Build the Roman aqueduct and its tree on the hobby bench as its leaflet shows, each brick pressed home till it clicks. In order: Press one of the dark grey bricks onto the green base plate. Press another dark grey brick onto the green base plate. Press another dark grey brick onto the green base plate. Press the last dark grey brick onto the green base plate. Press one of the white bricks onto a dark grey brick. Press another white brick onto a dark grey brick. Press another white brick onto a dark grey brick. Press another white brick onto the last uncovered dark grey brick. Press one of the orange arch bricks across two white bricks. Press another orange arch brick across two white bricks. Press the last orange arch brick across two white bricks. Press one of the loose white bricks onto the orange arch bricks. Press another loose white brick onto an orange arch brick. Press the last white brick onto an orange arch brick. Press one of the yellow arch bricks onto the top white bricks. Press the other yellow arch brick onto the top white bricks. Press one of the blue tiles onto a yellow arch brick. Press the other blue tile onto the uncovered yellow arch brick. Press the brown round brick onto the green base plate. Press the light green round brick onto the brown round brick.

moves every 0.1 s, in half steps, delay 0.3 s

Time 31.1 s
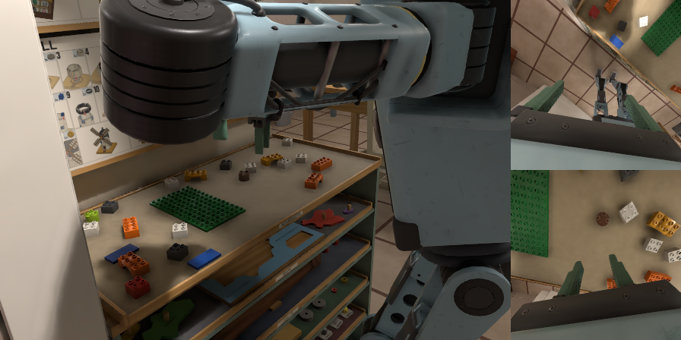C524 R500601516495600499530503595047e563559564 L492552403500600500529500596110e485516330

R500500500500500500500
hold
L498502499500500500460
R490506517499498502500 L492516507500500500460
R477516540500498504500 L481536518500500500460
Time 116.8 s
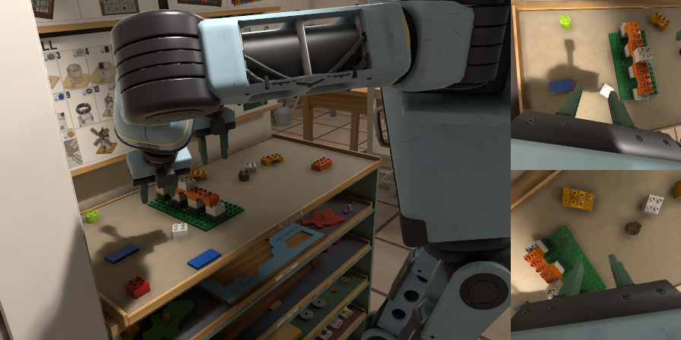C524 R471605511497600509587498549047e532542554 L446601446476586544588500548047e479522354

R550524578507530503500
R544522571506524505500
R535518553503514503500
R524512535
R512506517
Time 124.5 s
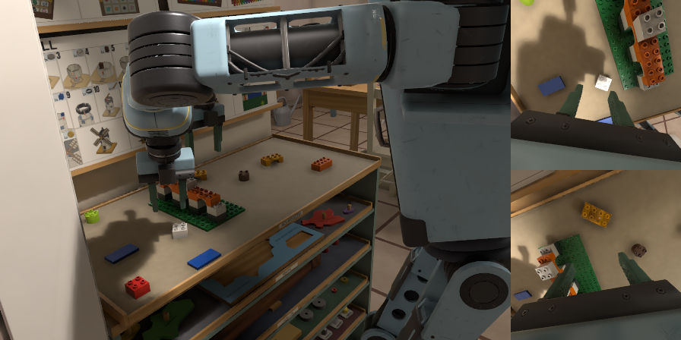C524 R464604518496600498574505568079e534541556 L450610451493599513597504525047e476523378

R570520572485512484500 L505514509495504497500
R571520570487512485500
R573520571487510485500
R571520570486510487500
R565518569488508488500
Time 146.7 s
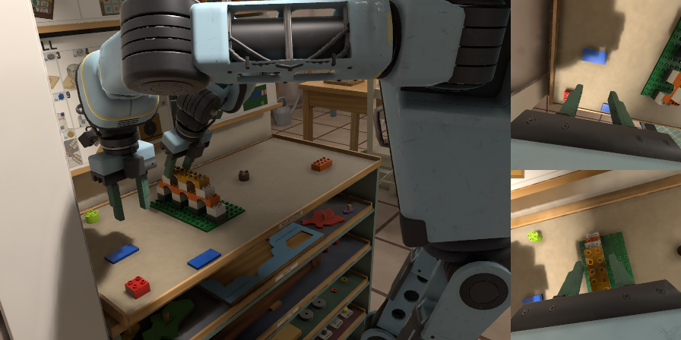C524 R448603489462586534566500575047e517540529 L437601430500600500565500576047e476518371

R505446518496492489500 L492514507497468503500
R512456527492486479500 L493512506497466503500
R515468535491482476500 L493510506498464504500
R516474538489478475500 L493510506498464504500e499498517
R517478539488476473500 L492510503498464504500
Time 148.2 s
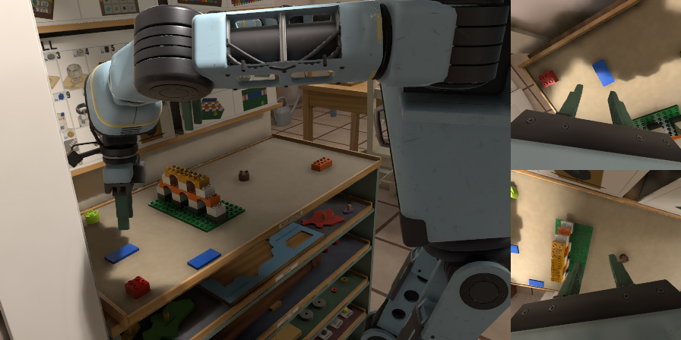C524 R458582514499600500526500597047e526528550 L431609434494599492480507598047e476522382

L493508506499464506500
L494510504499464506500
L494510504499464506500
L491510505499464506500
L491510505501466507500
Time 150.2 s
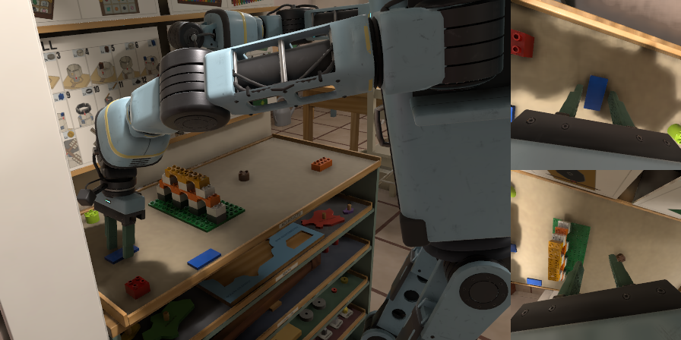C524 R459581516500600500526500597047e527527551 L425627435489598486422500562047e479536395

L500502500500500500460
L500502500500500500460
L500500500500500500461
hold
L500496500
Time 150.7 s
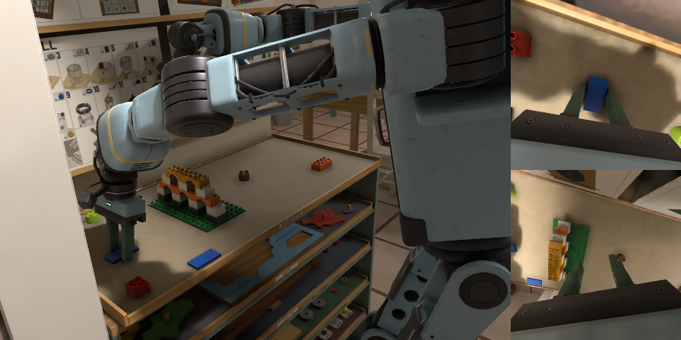C524 R459581516500600500526500597047e527527551 L425628435489598486422500562032e480538395

L502474505
L508450510500504500500
L516444518501518498500
L522456523500530496500
L524466529500536496500
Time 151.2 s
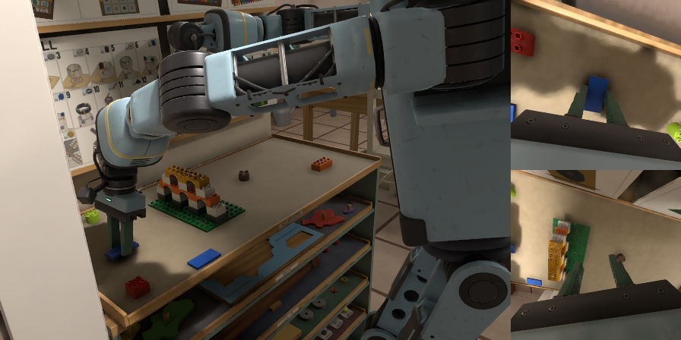C524 R459581516500600500526500597047e527527551 L426624436489598486422500563031e480536394

L522472528502538496500e495472496
L523476526502536496500
L524478529502536496500
L523478531502538496500
L526480530502538496500
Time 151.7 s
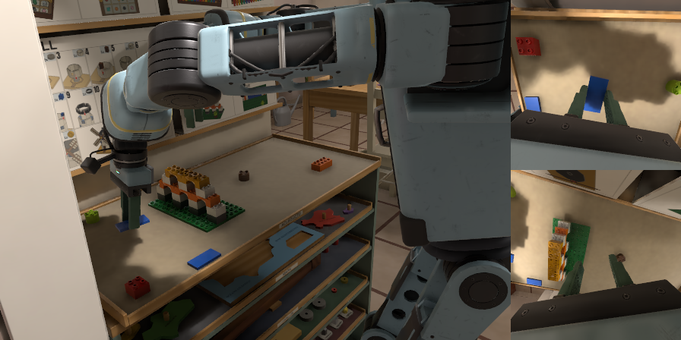C524 R459581516500600500526500597047e527527551 L432613443488599490445502583031e478527391

L526482530503538499500
L525484531503538499500
L525484531501538498500e500486509
L525484531500538500500
L526484530502538501500
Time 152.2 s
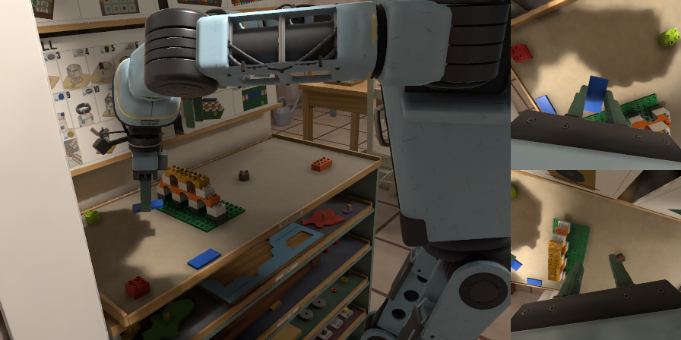C524 R459581516500600500526500597047e527527551 L438608451488599497478501598031e477523390

L526484530502536501500
L526484530502536501500
L527484532502538501500
L527484532501538503500e503486512
L527486532501538503500
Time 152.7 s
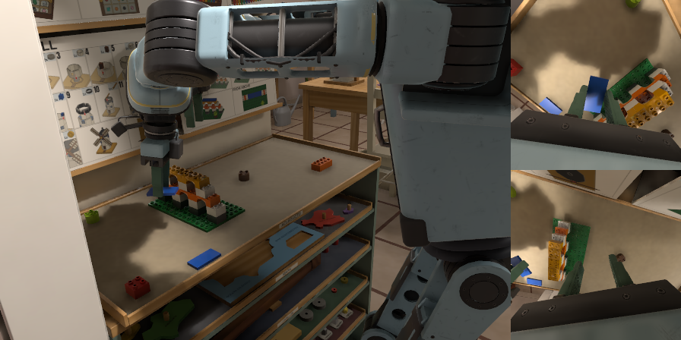C524 R459581516500600500526500597047e527527551 L446603460488599502514500599031e477520392

L525484531501538503500
L527486532501536503500
L533486539500536504500
L537488544500534504500
L531502534501520503500
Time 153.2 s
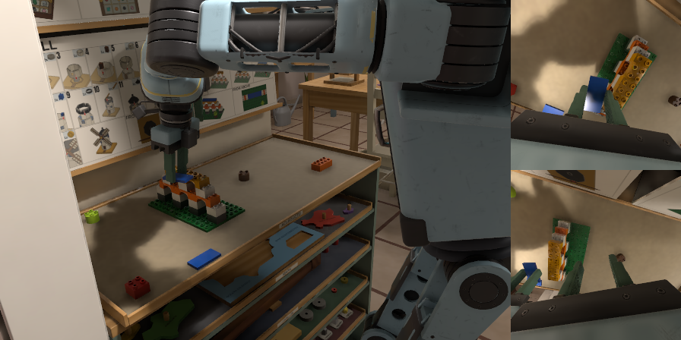C524 R459581516500600500526500597047e527527551 L453599469487599508549500587031e478517395

L520514523
L509514509
L501504503500500500500e502494505
hold
hold
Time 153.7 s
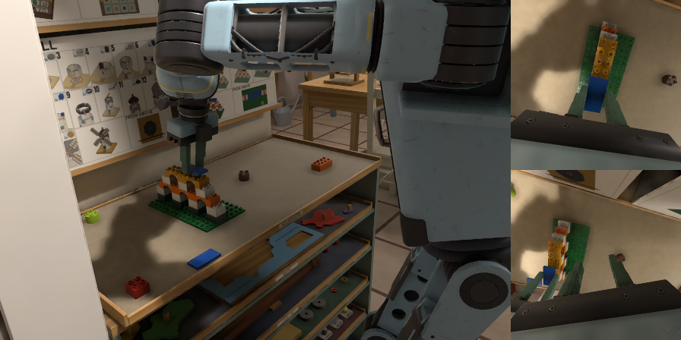C524 R459581516500600500526500597047e527527551 L460599477487599511565501576031e479518400

L501504498507502499500
L502510496512502497500
L500512496510500498500
L499510497
L497506503
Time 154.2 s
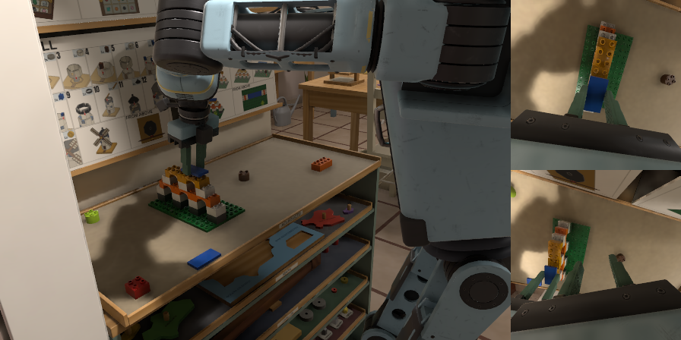C524 R459581516500600500526500597047e527527551 L460600477487598514566498575031e479517400

L494504508
L498504510
L505504509
L506506507495500502500
L503508503488500501500
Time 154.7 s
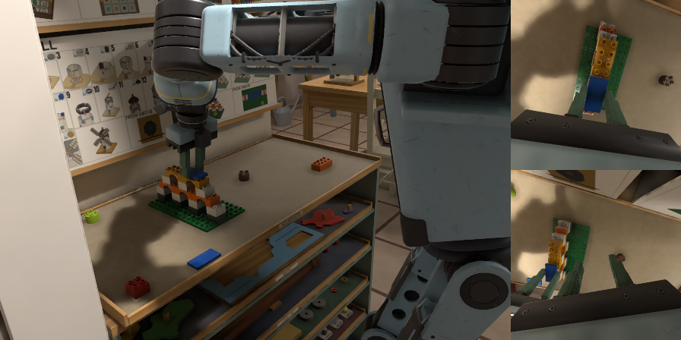C524 R459581516500600500526500597047e527527551 L460601478488598517565495575031e479519398

L503520503491500500500
L503534503
L504536502
hold
hold
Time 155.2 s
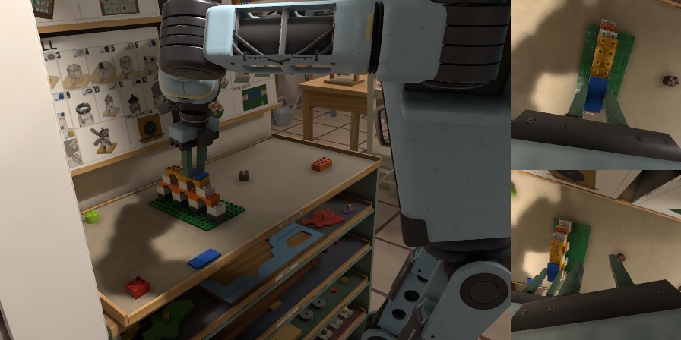C524 R459581515499600500526500597047e527527551 L460602478486598511565501576031e480519402

hold
L502516501
L500504500500500500516
L500500500
hold
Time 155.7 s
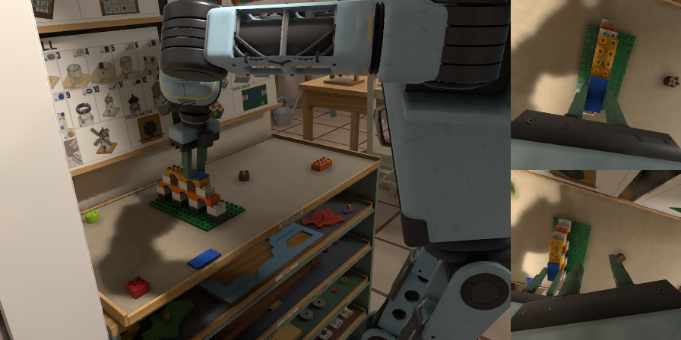C524 R459582515500600500526500597047e527527551 L460602478486598511565500576031e480520402

hold
L500496500
L499476497e501480498
L501458489e498466486
L508466459e491466456
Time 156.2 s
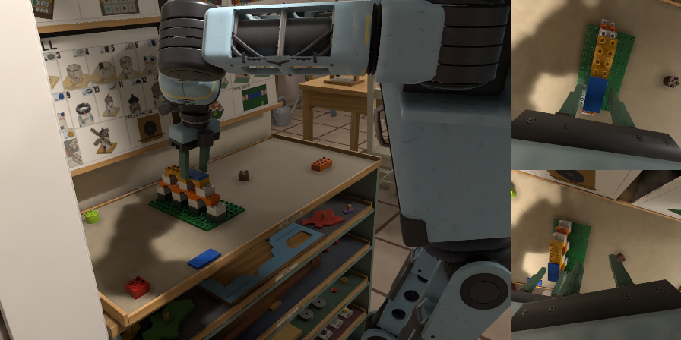C524 R459581516499600500526500597047e527527551 L460602479486598511565501576047e480520402

L516492426498500499532e485476432
L518514409e486488421
L518534407e490500421
L519542412501502498500e493506424
L518544414e498510428
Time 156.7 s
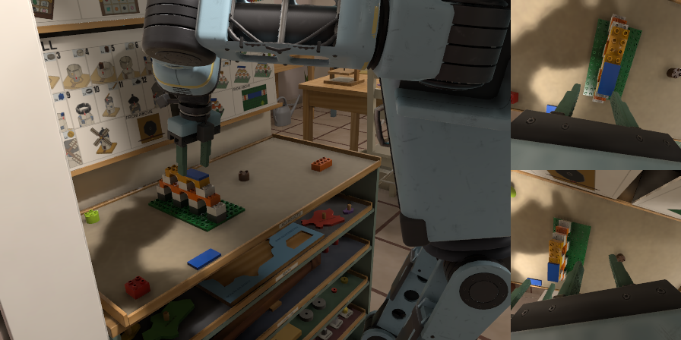C524 R459581516500600500526500597047e527527551 L462596467486598511565501576062e478513393

L519546412e499512429
L518542414
L518542418
L513534429498502499500
L512528446e509522451
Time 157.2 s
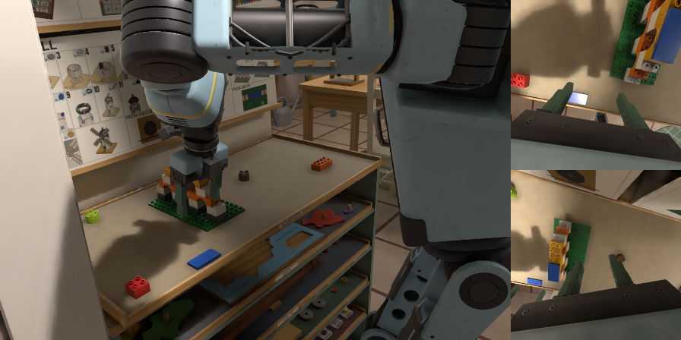C524 R458581516499600500526500597047e527527551 L468608443486598512566500575079e477514372

L508520464e509528460
L504510482e506518477
hold
L500502500
hold
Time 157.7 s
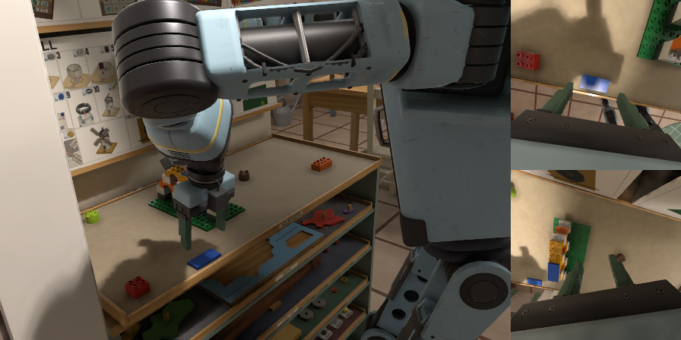C524 R459581516499600500526500597047e527527551 L471615427487599511567501574079e479520356

L500504500
L497518503
L495534506
L495544506
L493546506500498500500
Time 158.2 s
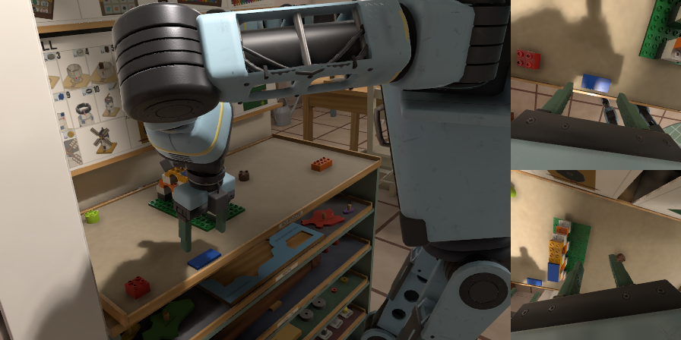C524 R459581516500600500526500597047e527527551 L471616427487599511567501574079e479521356

L494538504
L497524503
L500512500
L500504500
hold
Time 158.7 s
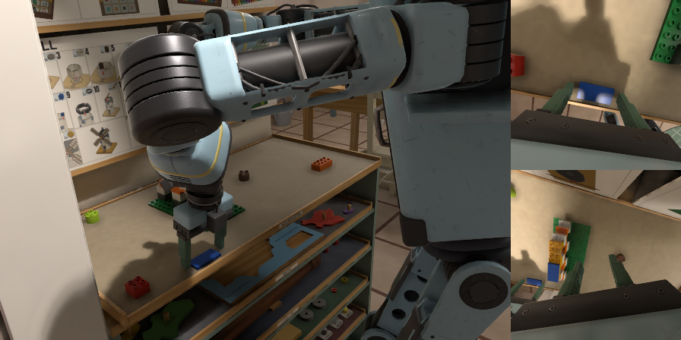C524 R459581516500600500526500597047e527527551 L469627428487599511566501575079e479528359

L500500500500500500460
L500500500500500500460
L500500500500500500460
L500500500500500500490
L500496500500500500490
L501480498500502500490
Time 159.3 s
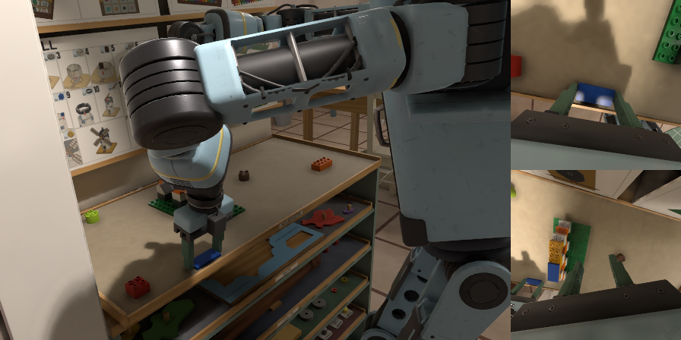C524 R459581516500600500526500597047e527527551 L469628429487599511566501575063e479529360

L501462498500504500500e499470493
L499460502500514500500
L497470503498526499500
L491478505498532499500
L485482509498534499500
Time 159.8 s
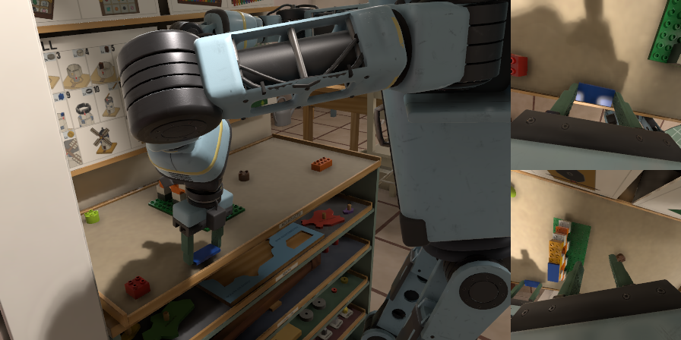C524 R459581516500600500526500597047e527527551 L469623428487599511567501574063e479526359

L482488511499534497500
L479496512501532498500
L479502512500532500500e496498514
L479506512500534500500e497500516
L479508512502534501500e498506514
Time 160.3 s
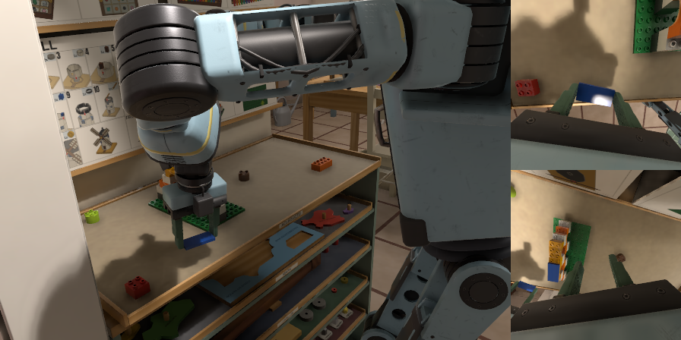C524 R459581516500600500526500597047e527527551 L466617430492599513586500552063e478521359

L479508512502534501500
L480514511502534501500
L480516511502530501500
L487524509502520501500
L493528506
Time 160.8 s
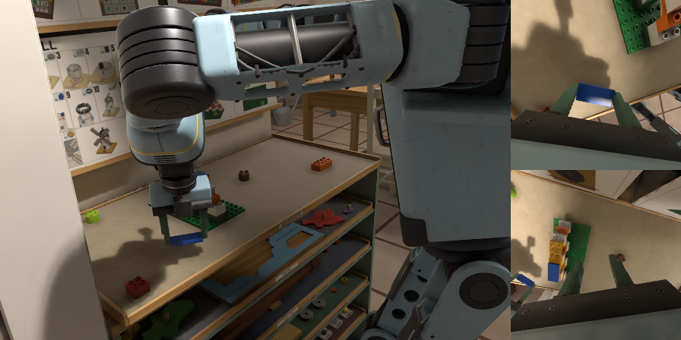C524 R459581516500600500526500597047e527527551 L461619433497599516598500522063e478522363

L497520501499502502500
hold
L500500500500500500500
hold
hold
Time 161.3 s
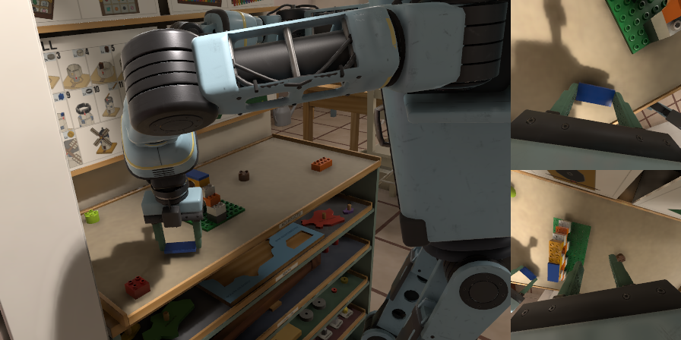C524 R459581516500600500526500597047e527527551 L457625435499599517600500506063e477528365

L500508500
L500514500
L500514500
L498510499
L500506500
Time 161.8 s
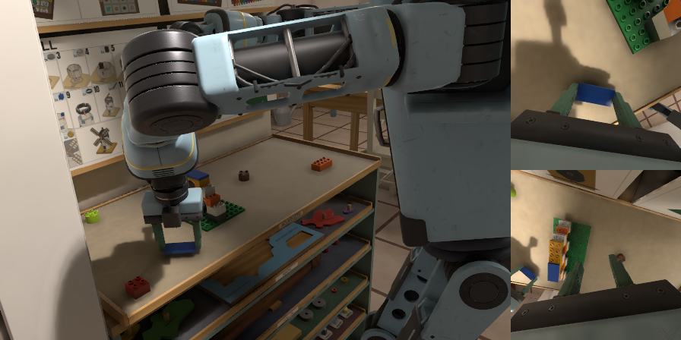C524 R459581516500600500526500597047e527527551 L457625435499599517600500506063e477528366

L500504500
hold
hold
hold
L502500501500500500516
